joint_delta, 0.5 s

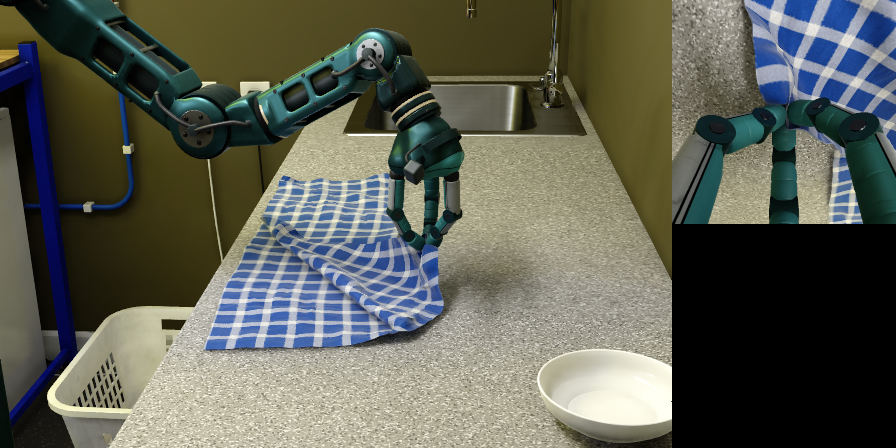R joints 56 46 73 -15 -82 -156, 387 -498 981, 4 1 -100, -14 99 0, 1, tips 0 -7 153, 10 6 153, -6 4 153. Torso joints 691. Camera -425 -1362 1432, 57 75 -34, 79 -62 -3

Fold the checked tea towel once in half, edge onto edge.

R616444758586327546499t500513493i483490490m515491490
